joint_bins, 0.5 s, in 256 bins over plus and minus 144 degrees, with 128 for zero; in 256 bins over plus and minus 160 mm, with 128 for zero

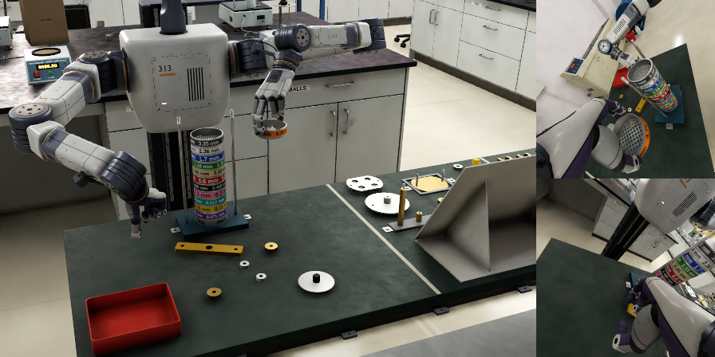R joints 83 33 -88 68 120 -104 -115, 533 -189 90, -2 1 -100, -89 45 2, 22, tips 17 21 106, 17 73 108, 6 44 74, -10 40 66, -22 39 60. L joints 117 67 -95 133 97 -62 15, 409 164 258, 7 5 -100, -61 80 0, 74, tips 15 -4 124, 24 -93 126, 6 -93 125, -10 -41 56, -22 -42 51. Torso joints 599. Base. Camera 1772 -300 800, -85 29 -43, 32 95 -1

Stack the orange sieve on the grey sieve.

128 128 128 128 128 128 128 60 128 128 128 128 128 128 128 128 128 128 128 128 128 128 128 142 106 129 119 128 113 167 156 127 130 128 129 128 127 128 128 128 128 127 127 128 128 128 128 128 128 128
